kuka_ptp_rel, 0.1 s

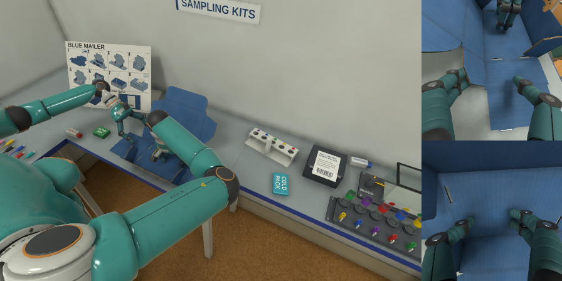R joints 73 34 -65 95 62 -87 -19, 477 -48 21, 14 3 -99, -2 100 3, 59, tips 0 -39 145, 12 38 147, -12 38 146. L joints 51 45 -33 73 101 -77 12, 518 153 34, -6 -71 -70, -99 10 -3, 75, tips 0 46 145, 12 -46 147, -12 -45 146. Torso joints 471. Base. Camera 63 -462 724, 59 35 -72, 50 -87 -1

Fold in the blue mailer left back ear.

R: GRIP(60.5)
L: PTP_REL {A1 -1.24, A2 0.82, A3 0.17, A4 3.75, A5 -0.42, A6 0.82, A7 2.37}
